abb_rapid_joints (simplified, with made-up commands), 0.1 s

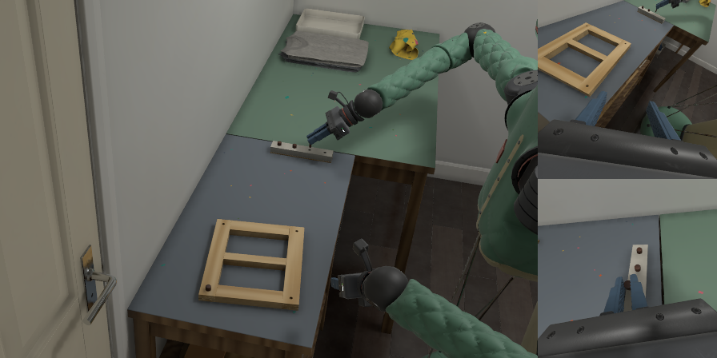R joints 63 80 -83 132 -152 42 61, 668 -352 72, 75 23 -62, 29 -96 0, 12. L joints 101 104 -117 142 -72 37 -43, 455 340 130, 34 -71 -62, -90 -43 0, 70. Torso joints 600. Camera 434 1501 1156, 16 -81 -56, -97 -23 6
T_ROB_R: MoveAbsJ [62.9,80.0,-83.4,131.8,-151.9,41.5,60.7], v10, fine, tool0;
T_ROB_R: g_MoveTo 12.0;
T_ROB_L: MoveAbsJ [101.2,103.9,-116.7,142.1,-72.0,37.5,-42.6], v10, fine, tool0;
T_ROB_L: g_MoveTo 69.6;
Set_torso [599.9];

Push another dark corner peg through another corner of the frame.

T_ROB_R: MoveAbsJ [65.2,77.0,-84.3,133.6,-150.0,43.5,58.7], v300, fine, tool0;
T_ROB_R: g_MoveTo 0.2;
T_ROB_L: MoveAbsJ [101.2,103.8,-116.8,142.0,-72.0,37.4,-42.6], v20, fine, tool0;
